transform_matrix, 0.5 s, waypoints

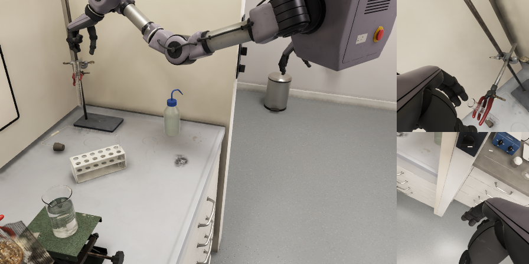R 319 -246 272, -42 -17 -89, 76 47 -44, 96, tips 15 -12 123, 26 105 124, 5 106 125, -16 106 122, -40 102 103. L 636 595 411, -6 9 -99, -79 -61 -1, 42, tips 15 -19 125, 23 -76 125, 5 -76 125, -11 -40 66, -27 -38 60. Base. Camera -573 983 822, 67 -52 -53, -59 -80 3
right matrix: -0.492 0.764 -0.417 0.319 0.868 0.468 -0.166 -0.246 0.069 -0.444 -0.893 0.272; gripper: 0.096; thumb: 0.015 -0.012 0.123; index: 0.026 0.105 0.124; middle: 0.005 0.106 0.125; ring: -0.016 0.106 0.122; little: -0.040 0.102 0.103
left matrix: 0.606 -0.794 -0.057 0.636 -0.789 -0.608 0.088 0.595 -0.104 -0.008 -0.994 0.411; gripper: 0.042; thumb: 0.015 -0.019 0.125; index: 0.023 -0.076 0.125; middle: 0.005 -0.076 0.125; ring: -0.011 -0.040 0.066; little: -0.027 -0.038 0.060
base: 0.000 0.000 0.000

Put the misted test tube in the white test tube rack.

right matrix: -0.491 0.765 -0.416 0.319 0.868 0.467 -0.167 -0.246 0.067 -0.444 -0.894 0.272
left matrix: 0.641 -0.766 -0.043 0.635 -0.764 -0.642 0.065 0.624 -0.077 -0.009 -0.997 0.421; thumb: 0.015 -0.018 0.125; index: 0.023 -0.076 0.126; middle: 0.005 -0.075 0.126; ring: -0.011 -0.040 0.065
